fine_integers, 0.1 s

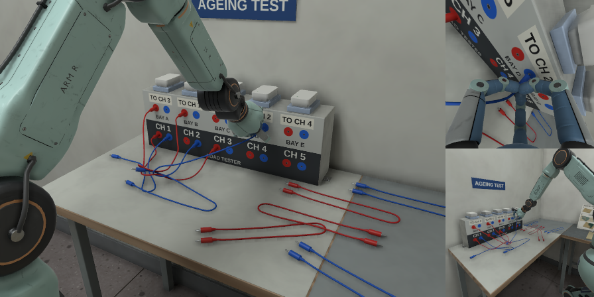R 641 35 147, 77 8 -64, 41 -82 40, 1, tips 0 -9 133, 5 3 130, -8 6 133. Base. Camera -153 -468 546, 71 56 -43, 61 -79 -3
64074,3457,14719,25487,8394,12368,52,0,-868,13259,498,324,13013,-794,633,13299,0,0,0

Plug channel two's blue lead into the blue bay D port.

64562,3387,14962,24423,8124,14136,619,0,732,11959,-1094,-677,11511,1212,-660,11299,-1,-1,0
